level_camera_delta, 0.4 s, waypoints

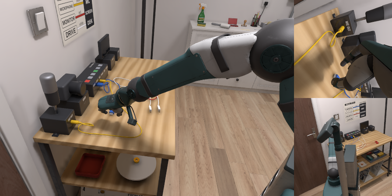R -118 469 590, 2 86 50, -99 -6 14, 22, tips 15 21 124, 15 73 126, 6 43 74. Base. Camera 525, 3 55 83, 100 -5 0

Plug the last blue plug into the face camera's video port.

R516501539512493492499t500500500i500499500m500501500 B500500500
